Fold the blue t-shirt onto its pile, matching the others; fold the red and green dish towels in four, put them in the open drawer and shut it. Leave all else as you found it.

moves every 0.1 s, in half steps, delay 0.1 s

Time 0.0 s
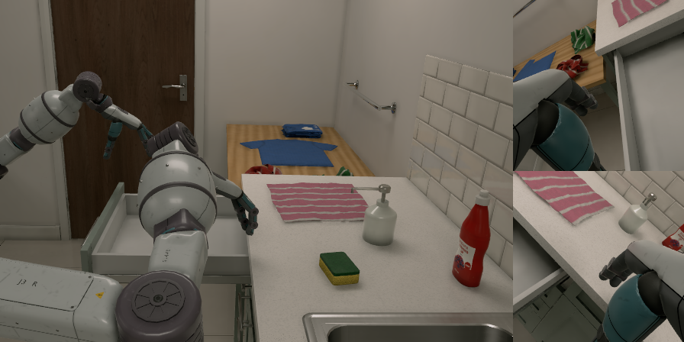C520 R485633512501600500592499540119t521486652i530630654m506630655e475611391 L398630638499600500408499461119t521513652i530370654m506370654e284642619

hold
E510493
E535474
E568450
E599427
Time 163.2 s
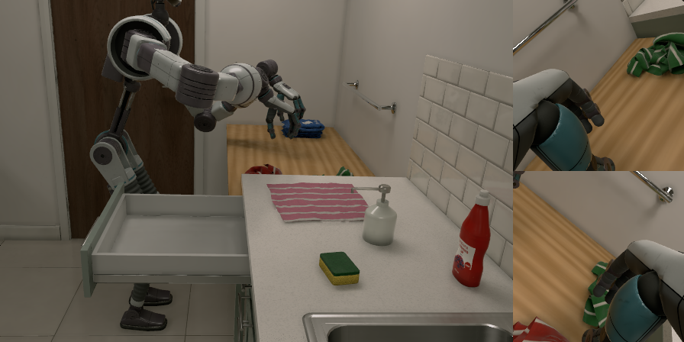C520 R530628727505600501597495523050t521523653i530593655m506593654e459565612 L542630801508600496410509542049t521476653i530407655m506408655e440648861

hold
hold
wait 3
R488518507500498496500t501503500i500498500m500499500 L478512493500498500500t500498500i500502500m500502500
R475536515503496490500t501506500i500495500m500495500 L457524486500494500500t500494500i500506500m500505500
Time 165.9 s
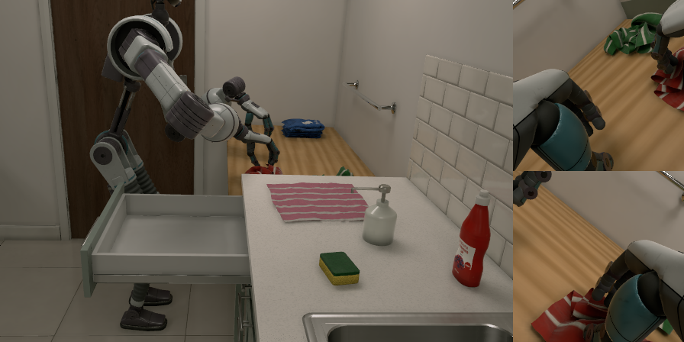C520 R515663737525597508592474529036t522530653i530586655m506586654e453589615 L507651788507600498404507526036t521470653i530414654m506414654e405662855

hold
hold
R500500500
hold
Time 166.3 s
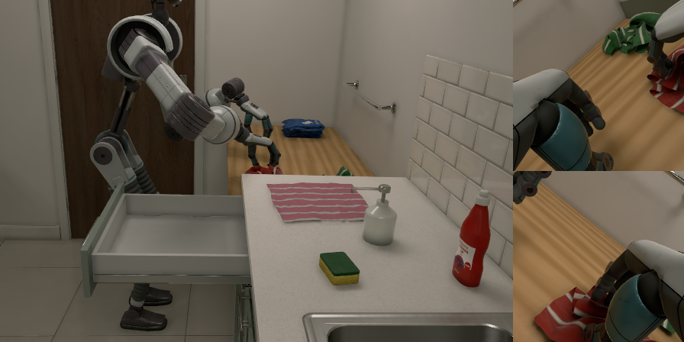C520 R516666738525597508592474529036t522530653i530586655m506586654e454590616 L506652788507600498404507526036t521470653i530414654m506414654e404662855

hold
hold
hold
Rt499500500
L502502502
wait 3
R502496502497500512500t500500501
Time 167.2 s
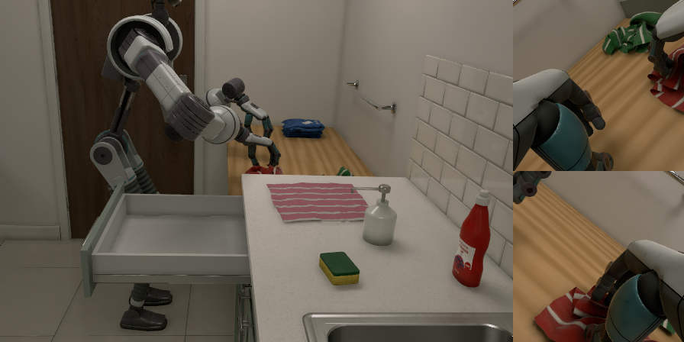C520 R516666738525597508592474529036t521530653i530586655m506586654e454590616 L507652788507600498404507526036t521470653i530414654m506414654e404662855

R504492504493500522500
R508490506491500526500
R508492504490500528500t500502499i500498500m500499500
R508492502493500524500t501505499e535472516
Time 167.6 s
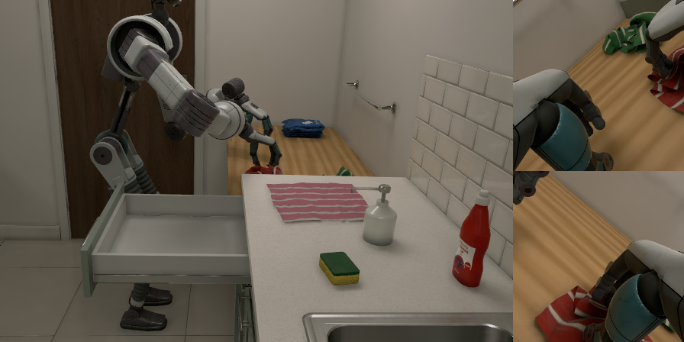C520 R516665738513599504594487530036t521529654i530586655m506586654e458587618 L507652788507600498404507526036t521470653i530414654m506414654e404662855

R508492502495500520500t501509498i500495499m500498500
R506496500497500514500t501512497i500494498m500497499
R506500502498500508500t501511497i500494498m500497499
R504500502i500496499
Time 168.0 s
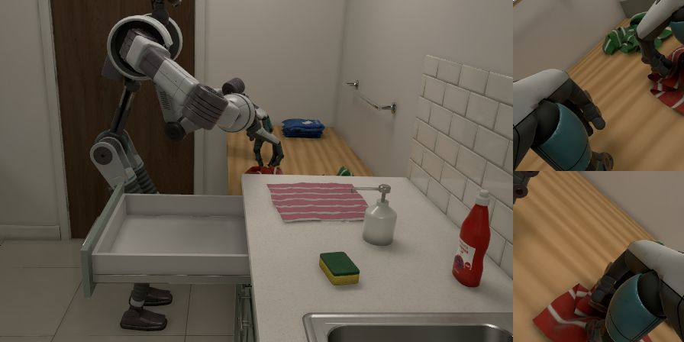C520 R517664738498600500595502530024t522538652i530581654m506584654e464582621 L507652788507600498404507526036t521470653i530414654m506414654e404662855

R506500502t500503500
R506502500m500499500
R504504500t500501500i500499500m500498500
R504504500500500498500t500502500i500498500m500497500
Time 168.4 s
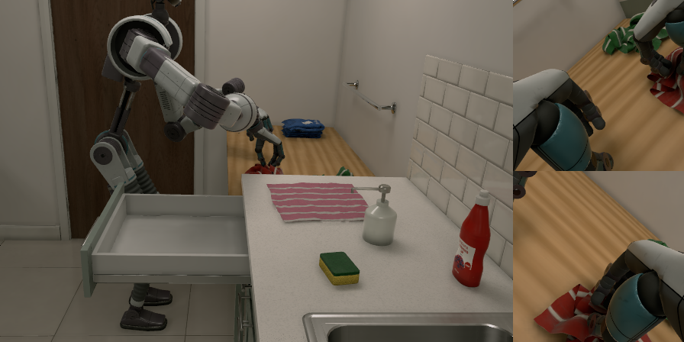C520 R518664739497600499595503530015t523544651i530577653m506582653e465582621 L507652788507600498404507526036t521470653i530414654m506414654e404662855

R504506502500500496500
R504504502502500496500t500502500i500498500
R502504500502500496500t500502500i500498500m500498500
R502504500502500494500t500502500i500498500
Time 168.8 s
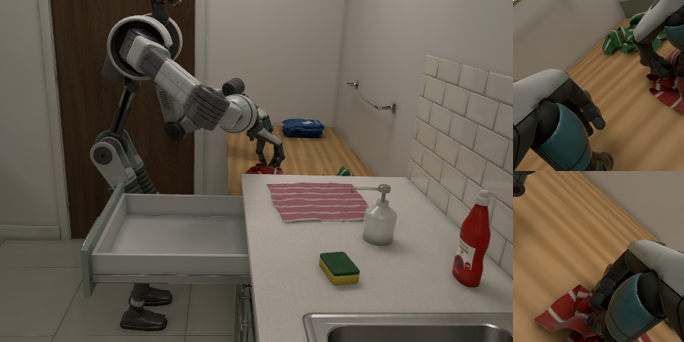C520 R519665739499600500595501530011t523546651i530575653m506579653e465583622 L507652788507600498404507526036t521470653i530414654m506414654e404662855

R502504502t500502500i500498500m500498500
R504502502500500496500t500502500i500498500m500498500
R504500500500500496500t499503500i500498500m500498500
Ri500498500m500498500
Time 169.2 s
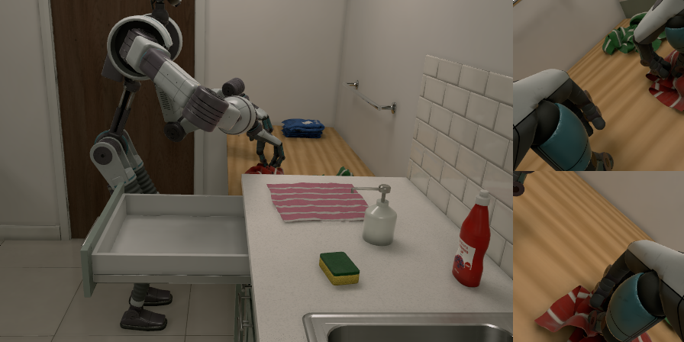C520 R520665739502600501595498530006t523548651i530573653m506577653e464584621 L506652788507600498404507526036t521470653i530414654m506414654e404662855

R500500500502500498500t500503500i500498500m500498500
Ri500497500m500498500
Rt500502500m500498500
Rt500503499i500497499m500497500
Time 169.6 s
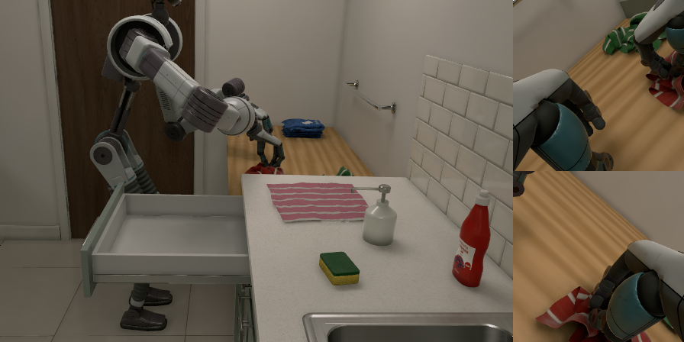C520 R520666739503600501595496530001t522551651i530571653m506575653e464585621 L507652788507600498404507526036t521470653i530414654m506414654e404662855

Rt500504499i500497499
Ri500496499
Rm500499500
Rt500504499m500499500
